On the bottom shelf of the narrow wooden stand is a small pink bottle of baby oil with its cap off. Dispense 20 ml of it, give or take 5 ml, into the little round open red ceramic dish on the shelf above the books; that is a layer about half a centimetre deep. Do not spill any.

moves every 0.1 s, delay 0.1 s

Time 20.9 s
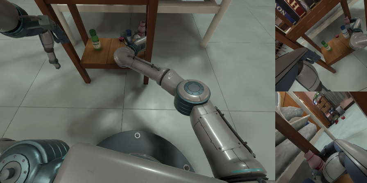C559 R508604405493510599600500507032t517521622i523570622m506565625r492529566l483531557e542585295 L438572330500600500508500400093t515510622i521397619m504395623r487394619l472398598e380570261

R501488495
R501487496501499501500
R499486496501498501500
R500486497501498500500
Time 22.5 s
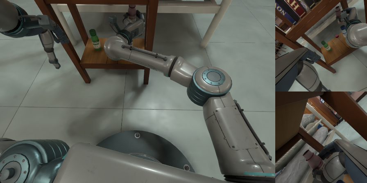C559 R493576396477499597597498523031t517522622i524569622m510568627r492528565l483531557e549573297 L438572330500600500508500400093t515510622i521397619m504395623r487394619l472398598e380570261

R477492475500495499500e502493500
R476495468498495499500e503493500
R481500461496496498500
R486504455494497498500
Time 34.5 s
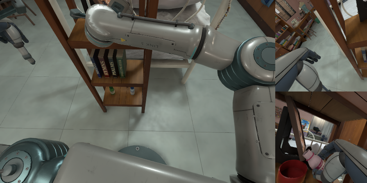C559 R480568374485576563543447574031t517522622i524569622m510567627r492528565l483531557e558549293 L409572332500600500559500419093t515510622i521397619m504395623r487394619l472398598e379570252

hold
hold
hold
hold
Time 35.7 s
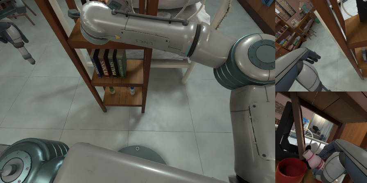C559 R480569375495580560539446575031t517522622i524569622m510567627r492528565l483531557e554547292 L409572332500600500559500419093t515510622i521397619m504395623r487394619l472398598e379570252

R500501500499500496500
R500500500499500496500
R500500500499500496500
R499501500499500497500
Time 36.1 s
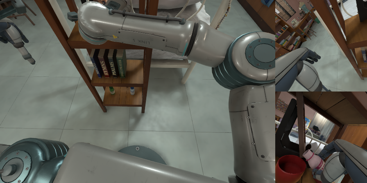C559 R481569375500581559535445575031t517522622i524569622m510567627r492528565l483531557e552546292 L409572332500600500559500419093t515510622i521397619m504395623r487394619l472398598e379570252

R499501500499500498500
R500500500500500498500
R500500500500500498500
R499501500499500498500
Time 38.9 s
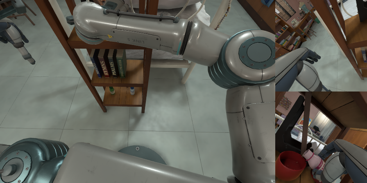C559 R480570375508582557530443577031t517522622i524569622m510567627r492528565l483531557e549544291 L409572332500600500559500419093t515510622i521397619m504395623r487394619l472398598e379570252

hold
hold
hold
hold
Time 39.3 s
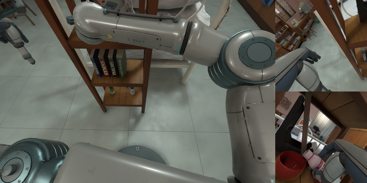C559 R480570375508582557530443577031t517522622i524569622m510567627r492528565l483531557e549544291 L409572332500600500559500419093t515510622i521397619m504395623r487394619l472398598e379570252

hold
hold
hold
hold
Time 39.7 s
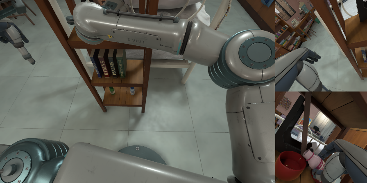C559 R480570375508582557530443577031t517522622i524569622m510567627r492528565l483531557e549544291 L409572332500600500559500419093t515510622i521397619m504395623r487394619l472398598e379570252

hold
hold
hold
hold
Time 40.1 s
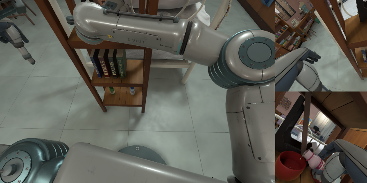C559 R480570375508582557530443577031t517522622i524569622m510567627r492528565l483531557e549544291 L409572332500600500559500419093t515510622i521397619m504395623r487394619l472398598e379570252

hold
hold
hold
hold
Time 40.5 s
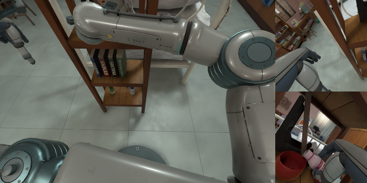C559 R480570375508582557530443577031t517522622i524569622m510567627r492528565l483531557e549544291 L409572332500600500559500419093t515510622i521397619m504395623r487394619l472398598e379570252

hold
hold
hold
hold
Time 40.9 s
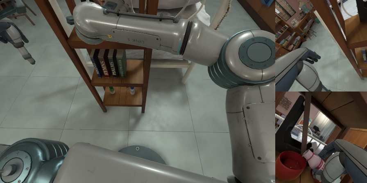C559 R480570375508582557530443577031t517522622i524569622m510567627r492528565l483531557e549544291 L409572332500600500559500419093t515510622i521397619m504395623r487394619l472398598e379570252

hold
hold
hold
hold
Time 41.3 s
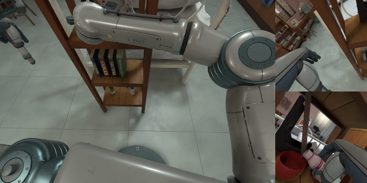C559 R480570375508582557530443577031t517522622i524569622m510567627r492528565l483531557e549544291 L409572332500600500559500419093t515510622i521397619m504395623r487394619l472398598e379570252

hold
hold
hold
hold
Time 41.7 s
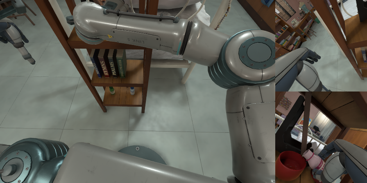C559 R480570375508582557530443577031t517522622i524569622m510567627r492528565l483531557e549544291 L409572332500600500559500419093t515510622i521397619m504395623r487394619l472398598e379570252

hold
hold
hold
hold
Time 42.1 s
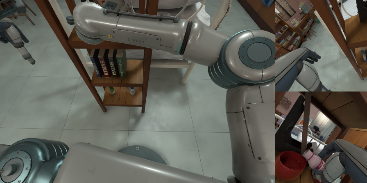C559 R480570375508582557530443577031t517522622i524569622m510567627r492528565l483531557e549544291 L409572332500600500559500419093t515510622i521397619m504395623r487394619l472398598e379570252

hold
hold
hold
hold
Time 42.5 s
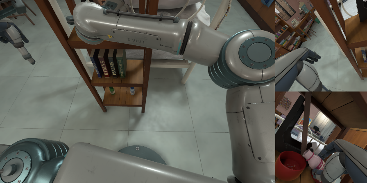C559 R480570375508582557530443577031t517522622i524569622m510567627r492528565l483531557e549544291 L409572332500600500559500419093t515510622i521397619m504395623r487394619l472398598e379570252

hold
R499500500499500499500
R499499500499501498500
hold
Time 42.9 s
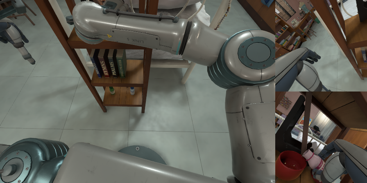C559 R480570375509582557530443577031t517522622i524569622m510567627r492528565l483531557e548544291 L409572332500600500559500419093t515510622i521397619m504395623r487394619l472398598e379570252

R500500499500501499500
R500500499499501499500
R499500500499500498500
R499499500500500498500
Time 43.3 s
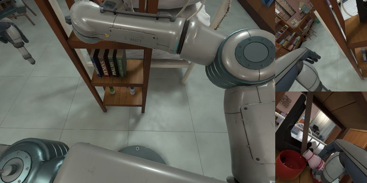C559 R480570375511582556529444577031t517522622i524569622m510567627r492528565l483531557e547544291 L409572332500600500559500419093t515510622i521397619m504395623r487394619l472398598e379570252

R500499500500501498500
hold
hold
hold
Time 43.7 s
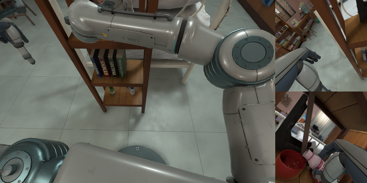C559 R480570375513582556529443577031t517522622i524569622m510567627r492528565l483531557e546543290 L409572332500600500559500419093t515510622i521397619m504395623r487394619l472398598e379570252

hold
hold
hold
hold
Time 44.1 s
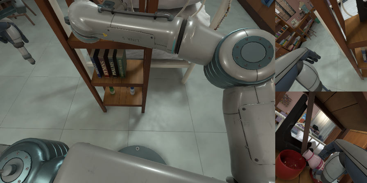C559 R480570375513582556529443577031t517522622i524569622m510567627r492528565l483531557e546543290 L409572332500600500559500419093t515510622i521397619m504395623r487394619l472398598e379570252

hold
hold
hold
hold
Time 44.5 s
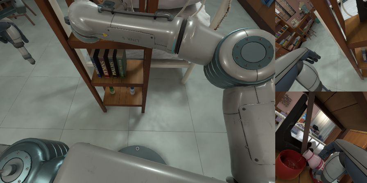C559 R480570375513582556529443577031t517522622i524569622m510567627r492528565l483531557e546543290 L409572332500600500559500419093t515510622i521397619m504395623r487394619l472398598e379570252

hold
R499500500499500499500
hold
R499499500500500498500
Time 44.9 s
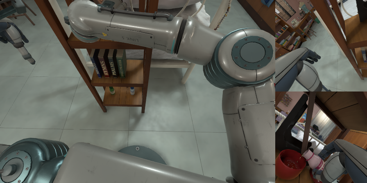C559 R480570375514582555528444577031t517522622i524569622m510567627r492528565l483531557e546543290 L409572332500600500559500419093t515510622i521397619m504395623r487394619l472398598e379570252

R500499500
hold
hold
hold
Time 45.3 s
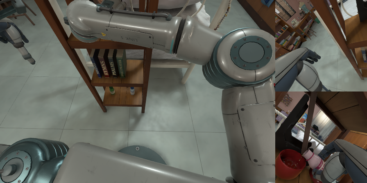C559 R480570375515582555528443577031t517522622i524569622m510567627r492528565l483531557e545543290 L409572332500600500559500419093t515510622i521397619m504395623r487394619l472398598e379570252

hold
hold
hold
hold
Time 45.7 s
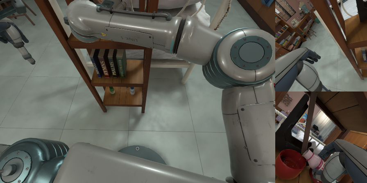C559 R480570375515582555528443577031t517522622i524569622m510567627r492528565l483531557e545543290 L409572332500600500559500419093t515510622i521397619m504395623r487394619l472398598e379570252

R500499500499500499500
hold
hold
hold
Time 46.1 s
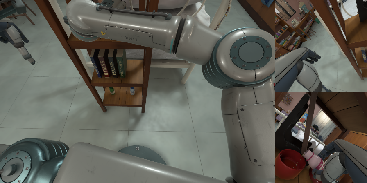C559 R480570375516582554527443578031t517522622i524569622m510567627r492528565l483531557e545543290 L409572332500600500559500419093t515510622i521397619m504395623r487394619l472398598e379570252

hold
hold
hold
hold
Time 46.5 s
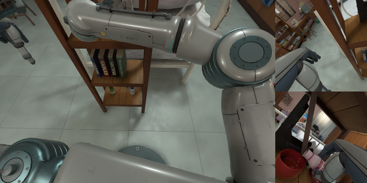C559 R480570375516582554527443578031t517522622i524569622m510567627r492528565l483531557e545543290 L409572332500600500559500419093t515510622i521397619m504395623r487394619l472398598e379570252

hold
hold
hold
hold
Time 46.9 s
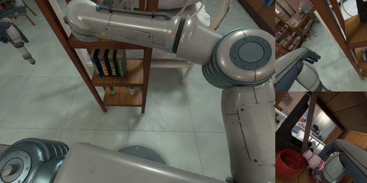C559 R480570375516582554527443578031t517522622i524569622m510567627r492528565l483531557e545543290 L409572332500600500559500419093t515510622i521397619m504395623r487394619l472398598e379570252

hold
hold
hold
hold
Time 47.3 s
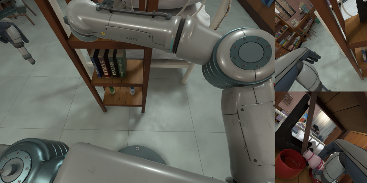C559 R480570375516582554527443578031t517522622i524569622m510567627r492528565l483531557e545543290 L409572332500600500559500419093t515510622i521397619m504395623r487394619l472398598e379570252

hold
hold
hold
hold
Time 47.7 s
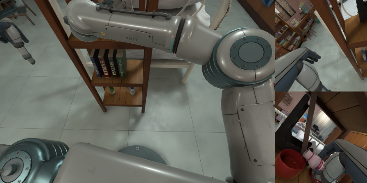C559 R480570375516582554527443578031t517522622i524569622m510567627r492528565l483531557e545543290 L409572332500600500559500419093t515510622i521397619m504395623r487394619l472398598e379570252

hold
hold
hold
hold
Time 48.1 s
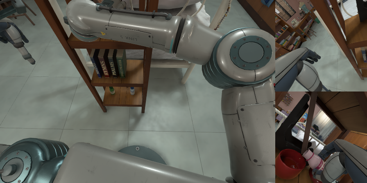C559 R480570375516582554527443578031t517522622i524569622m510567627r492528565l483531557e545543290 L409572332500600500559500419093t515510622i521397619m504395623r487394619l472398598e379570252

R500500500500500499500
hold
R499499500500500499500
hold
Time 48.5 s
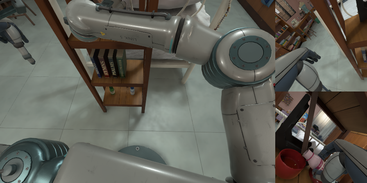C559 R480570375517582554527443578031t517522622i524569622m510567627r492528565l483531557e545543290 L409572332500600500559500419093t515510622i521397619m504395623r487394619l472398598e379570252

hold
hold
hold
hold
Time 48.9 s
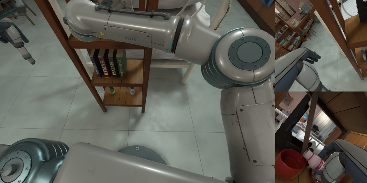C559 R480570375517582554526443578031t517522622i524569622m510567627r492528565l483531557e544543290 L409572332500600500559500419093t515510622i521397619m504395623r487394619l472398598e379570252

hold
hold
hold
hold
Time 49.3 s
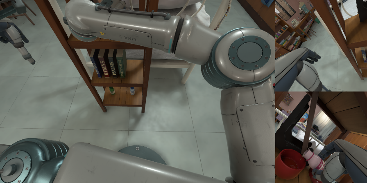C559 R480570375517582554526443578031t517522622i524569622m510567627r492528565l483531557e544543290 L409572332500600500559500419093t515510622i521397619m504395623r487394619l472398598e379570252

hold
hold
hold
hold
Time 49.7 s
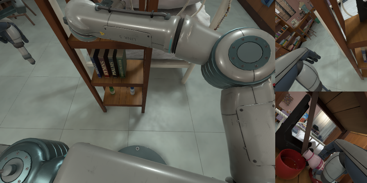C559 R480570375517582554526443578031t517522622i524569622m510567627r492528565l483531557e544543290 L409572332500600500559500419093t515510622i521397619m504395623r487394619l472398598e379570252

hold
hold
hold
hold
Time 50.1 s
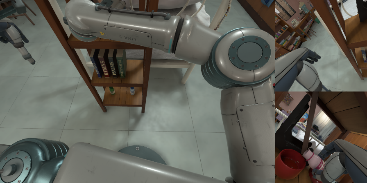C559 R480570375517582554526443578031t517522622i524569622m510567627r492528565l483531557e544543290 L409572332500600500559500419093t515510622i521397619m504395623r487394619l472398598e379570252

hold
hold
hold
hold
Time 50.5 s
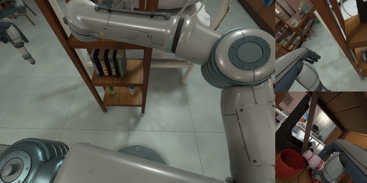C559 R480570375517582554526443578031t517522622i524569622m510567627r492528565l483531557e544543290 L409572332500600500559500419093t515510622i521397619m504395623r487394619l472398598e379570252

hold
hold
hold
hold
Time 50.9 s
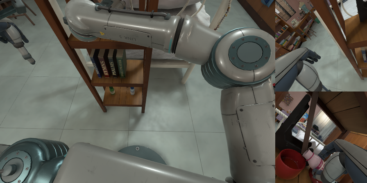C559 R480570375517582554526443578031t517522622i524569622m510567627r492528565l483531557e544543290 L409572332500600500559500419093t515510622i521397619m504395623r487394619l472398598e379570252

R500500500500500499500
R500499500
R500499499500500499500
hold
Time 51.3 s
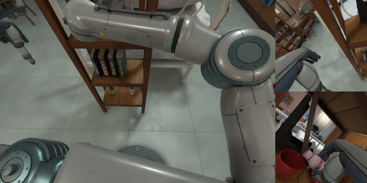C559 R480569375518582554526443578031t517522622i524569622m510567627r492528565l483531557e544542290 L409572332500600500559500419093t515510622i521397619m504395623r487394619l472398598e379570252

R500500500
hold
hold
hold
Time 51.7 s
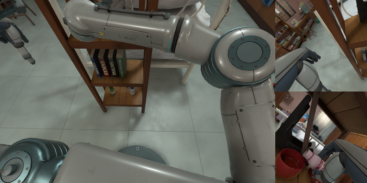C559 R480569375518582554526443578031t517522622i524569622m510567627r492528565l483531557e544542290 L409572332500600500559500419093t515510622i521397619m504395623r487394619l472398598e379570252

hold
hold
hold
hold
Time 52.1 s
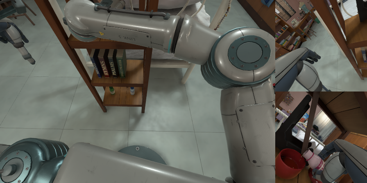C559 R480569375518582554526443578031t517522622i524569622m510567627r492528565l483531557e544542290 L409572332500600500559500419093t515510622i521397619m504395623r487394619l472398598e379570252

hold
hold
hold
hold
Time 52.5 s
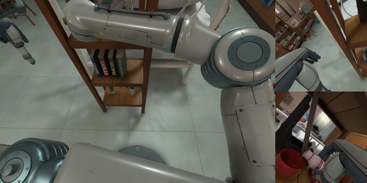C559 R480569375518582554526443578031t517522622i524569622m510567627r492528565l483531557e544542290 L409572332500600500559500419093t515510622i521397619m504395623r487394619l472398598e379570252

hold
hold
hold
hold
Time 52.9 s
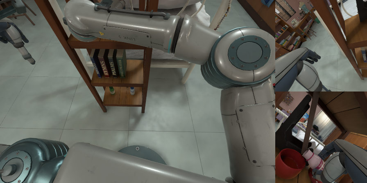C559 R480569375518582554526443578031t517522622i524569622m510567627r492528565l483531557e544542290 L409572332500600500559500419093t515510622i521397619m504395623r487394619l472398598e379570252

hold
hold
hold
hold
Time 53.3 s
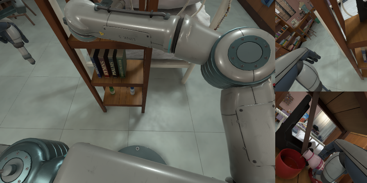C559 R480569375518582554526443578031t517522622i524569622m510567627r492528565l483531557e544542290 L409572332500600500559500419093t515510622i521397619m504395623r487394619l472398598e379570252

R500499500499500499500
hold
hold
hold
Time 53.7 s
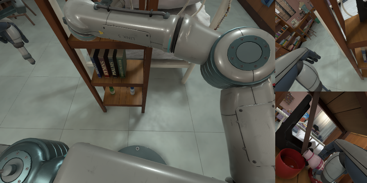C559 R480569375519582554525443578031t517522622i524569622m510567627r492528565l483531557e544542290 L409572332500600500559500419093t515510622i521397619m504395623r487394619l472398598e379570252

hold
hold
hold
hold
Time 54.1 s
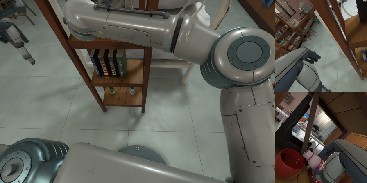C559 R480569375519582554525443578031t517522622i524569622m510567627r492528565l483531557e544542290 L409572332500600500559500419093t515510622i521397619m504395623r487394619l472398598e379570252

hold
hold
hold
hold
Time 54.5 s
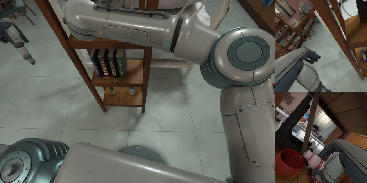C559 R480569375519582554525443578031t517522622i524569622m510567627r492528565l483531557e544542290 L409572332500600500559500419093t515510622i521397619m504395623r487394619l472398598e379570252

R500500500501500501500
R501501500502500507500e510507504
R503502499503500514500
R503500499504500516500
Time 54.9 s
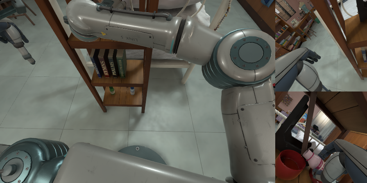C559 R480570375510582556531444577031t517522622i524569622m510567627r492528565l483531557e548544291 L409572332500600500559500419093t515510622i521397619m504395623r487394619l472398598e379570252

R502497499504500515500
R501496499504500514500
R501497498504500514500
R500499495503500514500
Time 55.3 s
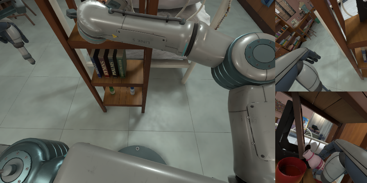C559 R480568374492579561543448573031t517522622i524569622m510567627r492528565l483531557e554547292 L409572332500600500559500419093t515510622i521397619m504395623r487394619l472398598e379570252

R500500493503500513500
R500500495502500508500
R500500498
hold
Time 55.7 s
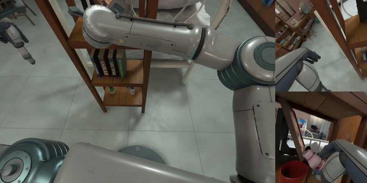C559 R480568372482575563550452572031t517522622i524569622m510567627r492528565l483531557e558549293 L409572332500600500559500419093t515510622i521397619m504395623r487394619l472398598e379570252

hold
hold
hold
R497497494502501504500
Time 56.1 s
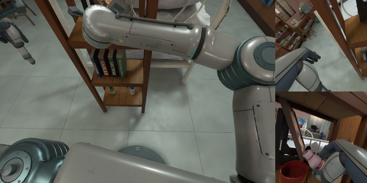C559 R480568372482575563550451572031t517522622i524569622m510567627r492528565l483531557e558549293 L409572332500600500559500419093t515510622i521397619m504395623r487394619l472398598e379570252

R494493488503502509500
R494491484504502513500
R494491483505503515500
R496493485505503516500e505505501
